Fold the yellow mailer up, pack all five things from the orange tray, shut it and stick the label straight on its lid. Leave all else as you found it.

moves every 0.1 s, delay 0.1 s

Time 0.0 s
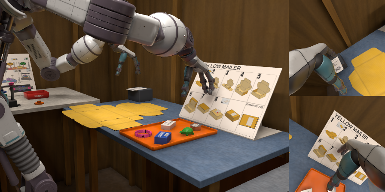C511 R553556551499600500582501557119t521487652i530630654m506630655e474487437 L472545663500600500418500443119t521513652i530370654m506370654e352542681

hold
Le499493508
Le498482521
Le497474528
L500500500e497471529
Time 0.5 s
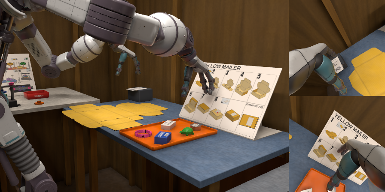C511 R553555551499600500582501557119t521487652i530630654m506630655e474487437 L472545663500600500418500443119t521513652i530370654m506370654e352539685

Le498470528
Le499470526
Le500470524
Le500469522
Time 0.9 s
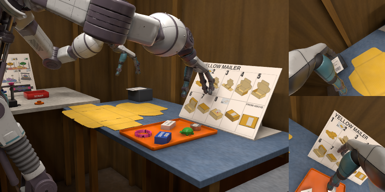C511 R553555551499600500582501557119t521487652i530630654m506630655e474487437 L472545663500600500418500443119t521513652i530370654m506370654e352523699

Le501469521
Le502469520
Le502469518
L501498500e503468516
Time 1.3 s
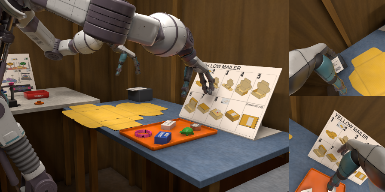C511 R553556551499600500582501558119t521487652i530630654m506630655e474487437 L472546663500600500418500443119t521513652i530370654m506370654e353509708

Le503468515
Le504469514
Le503475511
hold
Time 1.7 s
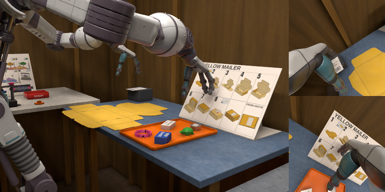C511 R553556551499600500582501557119t521487652i530630654m506630655e474487437 L472545663500600500418500443119t521513652i530370654m506370654e354497713

hold
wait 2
L500500500
Li498500500m500512500
Li495500500m500542491
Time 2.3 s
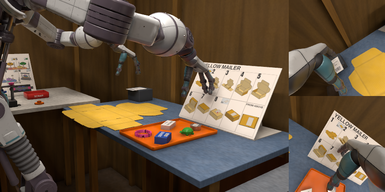C511 R553555551499600500582501557119t521487652i530630654m506630655e474487437 L472545663500600500418500443119t521514652i530370654m506372655e354496713

Li493500499m501567464
Li494500499m502560445
Lm501533454
Lm500510474
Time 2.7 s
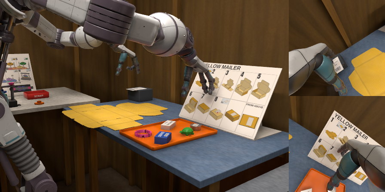C511 R553555551499600500582501557119t521487652i530630654m506630655e474487437 L472545663500600500418500443087t521514652i523371653m507441611e354496713

Lm501503491
Lm501501494
hold
Rm500499500
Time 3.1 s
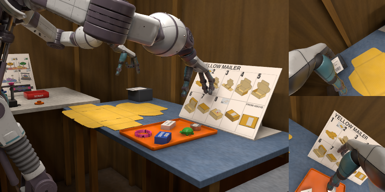C511 R553555551499600500582501557119t521487652i530630654m506630655e474487437 L472545663500600500418500443085t521514652i522371653m508446594e354496713

Ri497500500m500482500
Ri494500500m500450485
Ri493500499m502433457
Ri494500499m503445442
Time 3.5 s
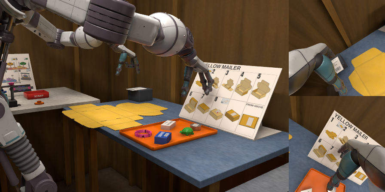C511 R553555551499600500582501557105t521486652i526629653m505595648e474487437 L472545663500600500418500443085t521514652i522371653m509446593e354496713

Rm503474455
hold
Rm500499493
hold
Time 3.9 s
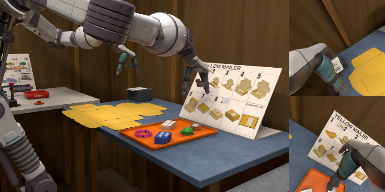C511 R553555551499600500582501557085t521486652i521629653m509555594e474487437 L472545663500600500418500443085t521514652i522371653m509446593e354496713

R499500501t500501500i500493502 Lt500499500i499507502
R486500509500499501500t500504501i500489502 L500504496501506500500t500496501i499512502
R468500520499497501500t500507501i500486501 L500508491502514499500t500493502i500514502
R458501527498497501500t500509501i500488500 L499511489503518499500t500490501i500512500e493497503
R457500529498497501500t500511501i500489500 L499510489503518499500t500489501i500511500e493496503
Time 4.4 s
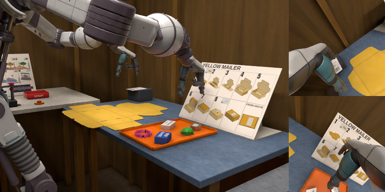C511 R547556555498600499581502559076t522490653i521618655m508555593e474488438 L473547661500600501413501451076t522510653i521382655m509446593e353496714

R459501531498496502500t500511500i500490500 L500510489503518499500t500489500i500511499e494497503
R462501532499496502500t500511500i501489494 L500511488503519499500t500491499i500505500
R468505537499497503500t500511500i502489488 L500512488503519500500t500490500i500504499
R476506543498497502500t500509498i503490484 L500510489502518499500t500491499
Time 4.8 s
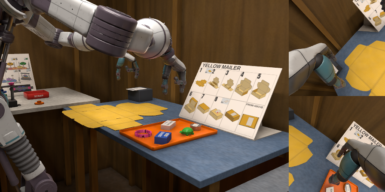C511 R529556568497600497578504563055t522504653i522604653m508555593e475496443 L472552656502600506403504477055t522497654i521395654m509446593e351495715

R484509548498496502500t501510492i501497492 L500511489502518499500t500495501i501508499m500500499
R491510549498496502500t502511485i501497492 L499512489503519500500t500501500i500500499m500499500
R495511550499497502500t502510482e512528549 L499511489503519500500t500499500e499493502
R497511550499497501500t500510496i501494495m500500499 L499511488502518499500t500496499i499500500e500493502
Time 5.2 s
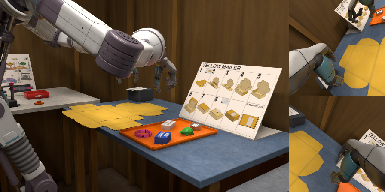C511 R521559588494600494574509567037t523517646i524595639m508555593e480512461 L472556651505599510400504505046t522490654i522400653m509446592e350494715

R497511550499497501500t498497504i500500499m500499500 L500510488502518499500t500484499i501514499m500500497
R496512550499496501500t500500498 L499512488502519500500t499500500i500499500m500501500
R496510550499496501500m500500501 L499511489502519499500t500503499m500500501
R496510550499497501500 L500510489502518499500t498507499m500500502
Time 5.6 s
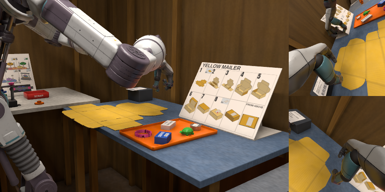C511 R519564609492599492570512570031t523522642i525592635m508554593e484522483 L472561646509599513405504532034t522481653i522406653m509445591e351492716

R496511550499497500500t500501496 L499511488503518500500t499503499i500497500
R497513548500498500500 L499511488503518500500
R497524536500499500500 L500510488502518500500t499500500e513487501
R498537520 L500510488502518500500t501500500
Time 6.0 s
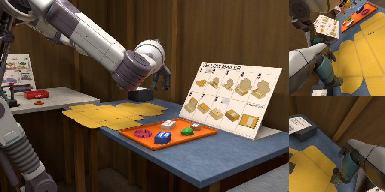C511 R517570633490599489567514573029t524524633i524593635m508554593e484529508 L472566640514598515420503560046t520487652i522397653m509446593e356488716

R499531507 L500510488503519500500
R500515500 L499512488503518500500t501500500
L500512491502513500500
L499514493501507500500
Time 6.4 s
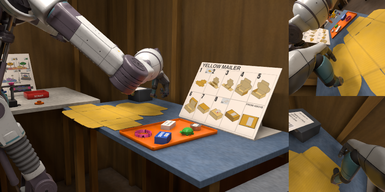C511 R517580637491599489567514573029t524524633i524593635m508554593e482531510 L472570636519597515436501577046t521487652i522397653m509446593e361484716

L499515495500503500500
L499515497
L500515498
L500516499
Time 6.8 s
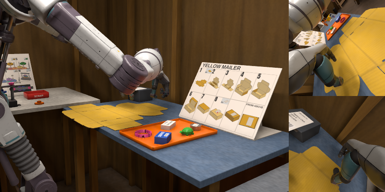C511 R517580636491599490567514573029t524524633i524593635m508554593e482531510 L472576634520597514442500581046t521487652i522397653m509446593e364486715

L500517500e502506498
Re503497499 L500517500
L500515500
L500513500
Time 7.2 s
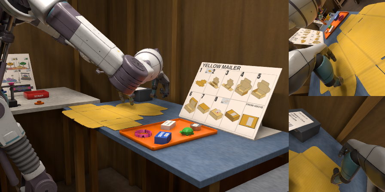C511 R517580636491599490567514573029t524524633i524593635m508554593e483531510 L472584633519597514442500581046t521487652i522397653m509446593e365490713

L500510500
L500507500
L500506501
hold
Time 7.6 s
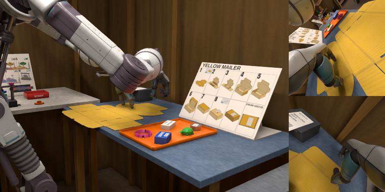C511 R517580636491599490567514573029t524524633i524593635m508554593e483531510 L472587633520597514442500581046t521488652i521397653m509446593e365492712

Lt500499500
hold
Li500499501
hold
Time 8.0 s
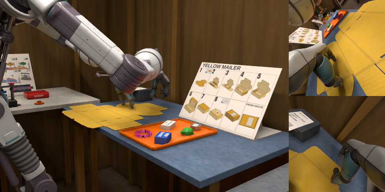C511 R517580636491599490567514573029t524524633i524593635m508554593e483531510 L472587633520597514442500581046t520488652i521397653m509446593e365492712

Lt499498500
R502499501 L500506501
hold
Li501498500
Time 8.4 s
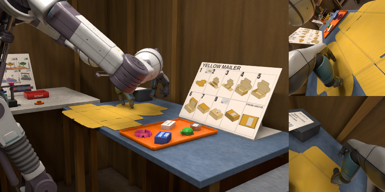C511 R517580636491599490567514573029t524524633i524593635m508554593e483531510 L472587633520597514442501581046t520488652i521398653m509446593e365492713

hold
Lt499497500
R500506500 L501507501
R499519500 L501509501
R498528499 L500511501i502498501
R498525499
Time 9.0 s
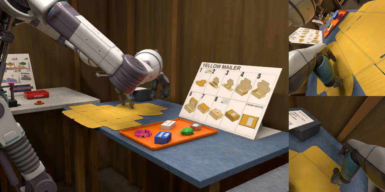C511 R516585636491599489567514573029t524524633i524593635m508554593e481533510 L472587633520597514441500581046t519488652i521397653m509446593e365492712

R500517499 Lt499496500
R501510500 Li502497500
R501506501 Lt499495500
L501512501
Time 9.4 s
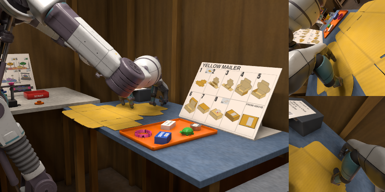C511 R516591636491599490567514573029t524524633i524593635m508554593e479534509 L472587633520597514441501581046t519488652i521397653m509446593e364492712

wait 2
Lt500494500
hold
Li502497501
R502501500 Lt500493500
L500511501500501501500
hold
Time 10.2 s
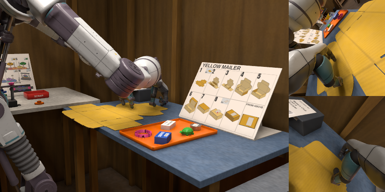C511 R516592636491599490567514573029t524524633i524593635m508554593e479535509 L472587633520597514441501581045t519487652i521397653m509446593e364492712

R502501501 Lt501494501
Lt501494501
R501502501 Li502498501
R501503500
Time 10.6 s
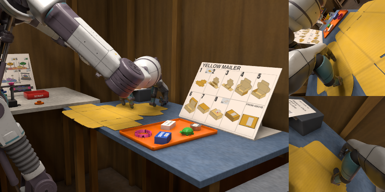C511 R516592636491599490567514573029t524524633i524593635m508554593e479535509 L472587633520597514441500581044t519486652i521397653m509446593e365492712

R501504500
hold
hold
R499503499
R497503497
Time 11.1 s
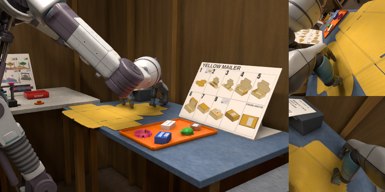C511 R516592636491599490567513573029t524524633i524593635m508554593e479535509 L472587633520597514441500581044t519486652i521397653m509446593e365492712

R496503496 Li502498501
R496503497499500501500i500500501
R499501499494500505500i500498501 Lt500495499
R501498501489500510500
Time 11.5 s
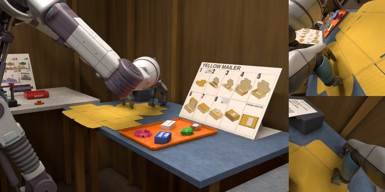C511 R514592634490599489567514573031t524524633i524596635m508554593e479535509 L472587633520597514442501581044t519486652i521397654m509446593e364492712

R502496502487500513500i501495500
R501495502486500513500i501494500 Lt500499500i502497500
R500493501485500513500i501493499 Lt501500500
R499492501485499513500i501492499 Lt501501500
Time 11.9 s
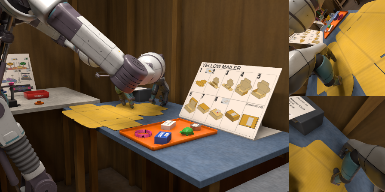C511 R514589635476594474564535569031t524524633i524597636m508554593e483531519 L472587633521597513442502581041t518483651i522397654m509446593e364492713

R498490501486499513500i501490498
R496489500488499512500i502489498 Lt500501500
R493489498493499507500i502487497e506490512
R490490495i502486497
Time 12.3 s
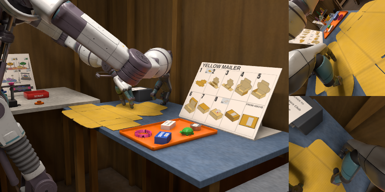C511 R514584634461581457556558560032t524524633i523599637m508554593e486526533 L472587633521597512442502582042t519484651i522397653m509446593e364492713

R490495495i502484496
Ri502485496 Lt499502501i500497501
hold
R495504499499499501500
